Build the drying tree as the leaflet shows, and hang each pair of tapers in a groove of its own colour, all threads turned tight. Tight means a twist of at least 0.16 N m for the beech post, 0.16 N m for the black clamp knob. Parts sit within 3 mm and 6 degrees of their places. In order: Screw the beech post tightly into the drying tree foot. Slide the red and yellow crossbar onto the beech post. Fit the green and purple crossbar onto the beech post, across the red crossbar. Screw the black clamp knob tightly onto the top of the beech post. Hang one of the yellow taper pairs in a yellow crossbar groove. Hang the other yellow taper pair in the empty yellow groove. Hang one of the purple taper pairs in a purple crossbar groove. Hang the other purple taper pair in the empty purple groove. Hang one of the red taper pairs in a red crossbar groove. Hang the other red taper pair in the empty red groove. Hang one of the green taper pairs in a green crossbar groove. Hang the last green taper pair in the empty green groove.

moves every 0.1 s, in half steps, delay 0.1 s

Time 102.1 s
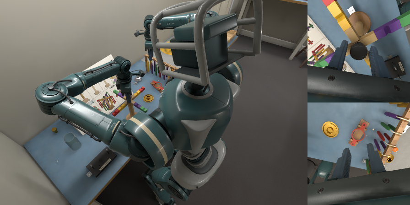C550 R490653467500600500515500599032e566597461 L463665393500600501515501401041e420595333

hold
hold
hold
hold
L500500500500508500500
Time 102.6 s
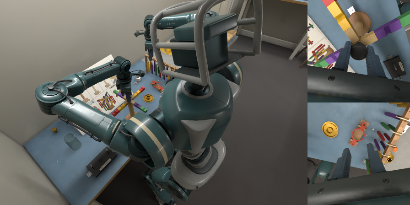C550 R490653467500600500515500599032e566597461 L463665393500600501515501401029e420595333

L500500500500546500500
L500500500500586500500e496510499
L500500500500604500500
L500500500500608500500
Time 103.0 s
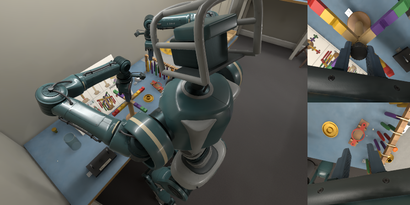C550 R490653467500600500515500599032e566597461 L463665393500600501482501402029e419596333

L500500500500608500500e496512499
L500500500500608500500
L500500500500608502500
L500500500502608502500e498510500
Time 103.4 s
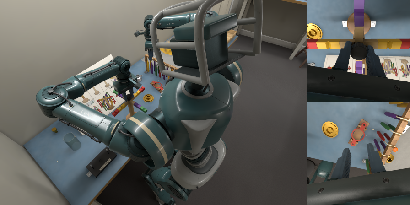C550 R490653467500600500515500599032e566597461 L463665394501600501417501445029e418599333

L498500500502610500500
L498500500500610502500
L498500500500608502500e498510502
L498500500502608502500
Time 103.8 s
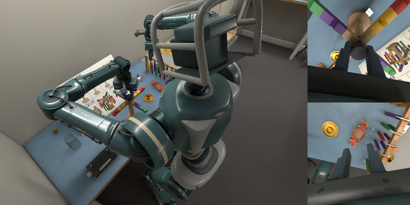C550 R490653467500600500515500599032e566597461 L463665394501600501403501522029e418603333

L498500500502608502500e498508500
L498500500502610502500
L498500500502610502500e500504500
L498500500502608502500
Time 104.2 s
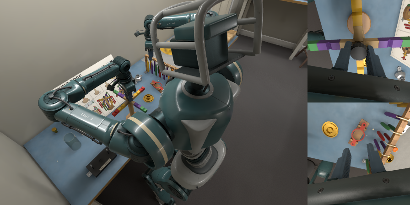C550 R490653467500600500515500599032e566597461 L463665394501600500449500586029e417605334

L498500500502608502500
L498500500502608502500
L498500500502610500500e500502500
L498500500502608500500
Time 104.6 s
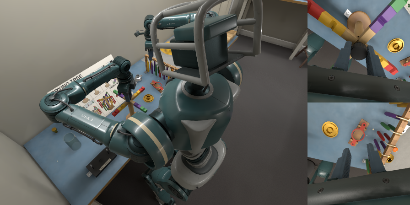C550 R490653467500600500515500599032e566597461 L463665393501600500527500596029e417607334

L498500500502608500500
L498500502502610500500
L498500502502610500500e498504498
L498500500502608500500
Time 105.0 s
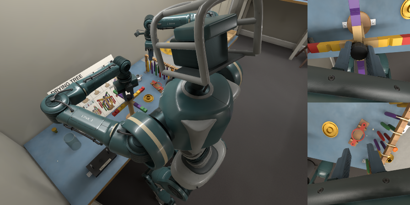C550 R490653467500600500515500599032e566597461 L463665393500600500588500547029e417609334

L500500500502608500500
L500500502502602500500
L500500502502564500500
L500500500502524500500
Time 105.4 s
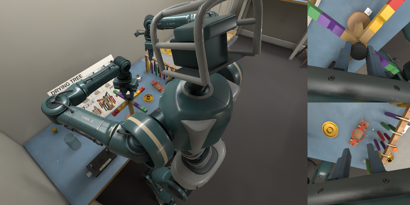C550 R490653467500600500515500599032e566597461 L463665393500600500595500470029e417610334

hold
hold
L500500500500500500513
hold
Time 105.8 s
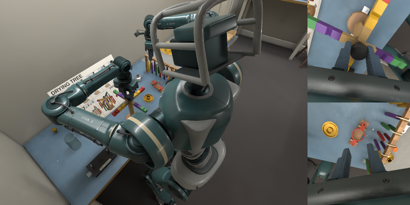C550 R490653467500600500515500599032e566597461 L463665393500600501592500460029e417611334

hold
hold
L500500500500492500500e498494498
L500500500500454498500e500490498
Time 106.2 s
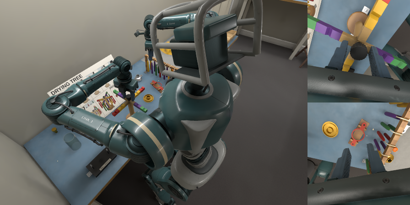C550 R490653467500600500515500599032e566597461 L463665393500600501592500460042e417611334

L500500500500414498500
L500500500500396500500
L500498502500392500500
L500500500500392500500e502488500
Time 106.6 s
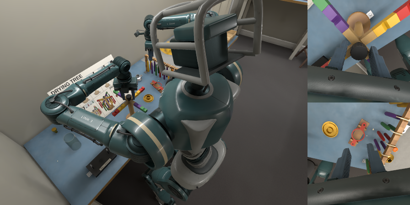C550 R490653467500600500515500599032e566597461 L463665393501600501599499512042e417609334

L500500500500392500500
L500500500500390500500
L500500500500390498500
L500500500500392498500e500490498
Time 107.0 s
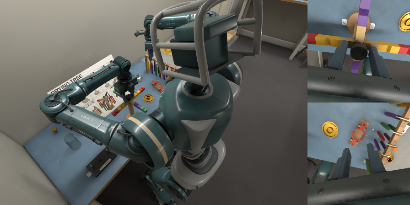C550 R490653467500600500515500599032e566597461 L463665393500600501560499580042e417608334

L500500500500392500500
L500500500500392500500
L500500500500392498500e502488498
L500500500500392498500
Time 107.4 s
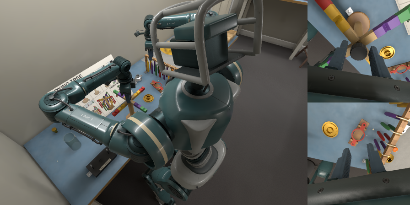C550 R490653467500600500515500599032e566597461 L463665394500600501483499599042e417606334

L500500500498392500500
L500500500498392500500
L500500500500390500500e500488498
L500500500500390498500
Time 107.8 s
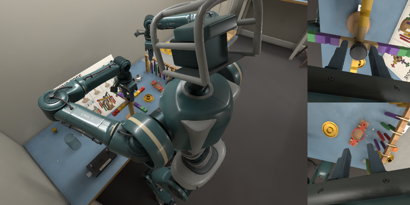C550 R490653467500600500515500599032e566597461 L463665394500600501417500556042e418604334

L500500500500392498500e502486498
L500500500500392500500
L500500500500392500500
L500500500500392498500e504484499
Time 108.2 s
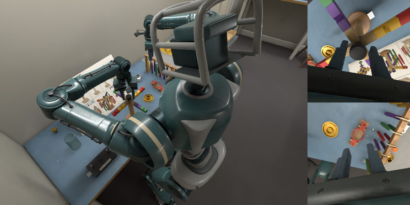C550 R490653467500600500515500599032e566597461 L463665393500600501402500478042e418601333

L500500500500392498500
L500498500500390500500
L500500500500390500500
L500500500500392500500e504484499
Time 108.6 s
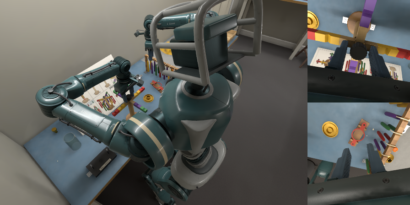C550 R490653467500600500515500599032e566597461 L463665393500600501449501414042e419598333

L500500500500400498500
L500500500500436498500
L500500500500476500500
hold
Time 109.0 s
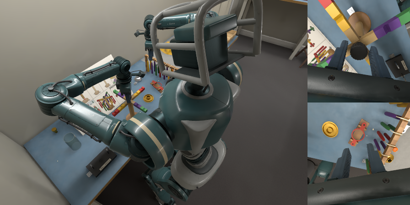C550 R490653467500600500515500599032e566597461 L463665393501600501513501401042e419596333

L500500500500500500460
hold
hold
hold
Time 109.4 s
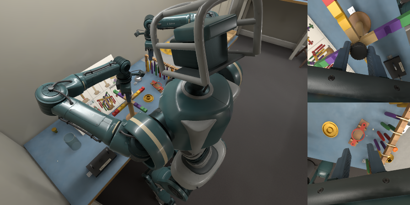C550 R490653467500600500515500599032e566597461 L463665393501600501515501401030e419596333

L500500500500508500500
L500500500500546500500
L500500500500586500500e498508502
L500500500500606502500
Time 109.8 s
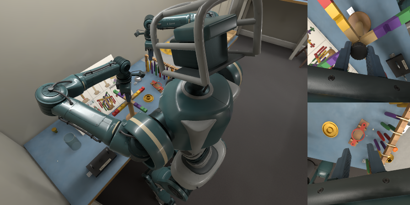C550 R490653467500600500515500599032e566597461 L463665393501600501501501400029e419596333

L500500500500608502500
L500500500500610502500
L500500500500610502500e498512502
L500500500500608502500
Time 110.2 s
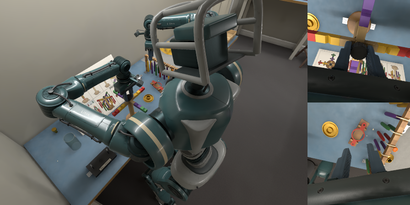C550 R490653467500600500515500599032e566597461 L463665394501600501429501429029e418600333

L500500498500608502500e498506500
L498500498500610502500
L498500500502608502500
L498500500502608502500e498508500
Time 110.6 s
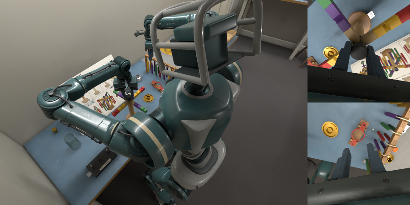C550 R490653467500600500515500599032e566597461 L463665394501600501400501503029e418602333

L498500500502608502500
L498500500502610502500
L498500500502610502500e498508500
L498500500502608502500
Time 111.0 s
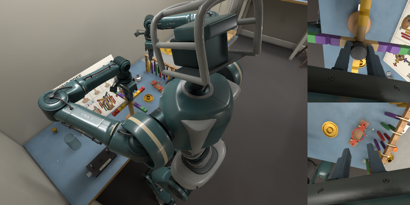C550 R490653467500600500515500599032e566597461 L463665394501600501433500574029e417605334

L498500500502608502500
L498500500502610502500e498504498
L498500500502608502500
L498500500502608500500
